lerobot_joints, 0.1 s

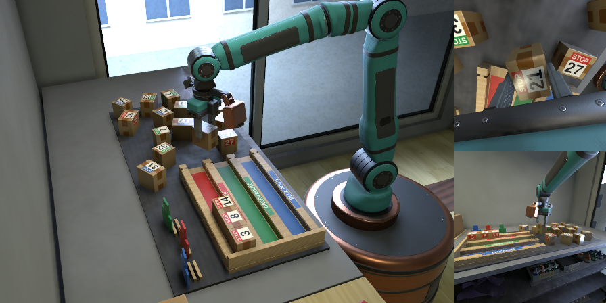R joints -11 5 101 0 74 -129, 687 123 117, 0 0 -100, -65 -76 0, 49. Camera 677 1324 852, -4 -83 -56, -100 5 0
{"j1.pos": -10.7, "j2.pos": 5.1, "j3.pos": 100.8, "j4.pos": 0.2, "j5.pos": 73.9, "j6.pos": -129.0, "grip.pos": 45}

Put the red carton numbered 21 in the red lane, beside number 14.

{"j1.pos": -14.7, "j2.pos": 5.3, "j3.pos": 98.3, "j4.pos": 0.1, "j5.pos": 76.2, "j6.pos": -119.4, "grip.pos": 42}
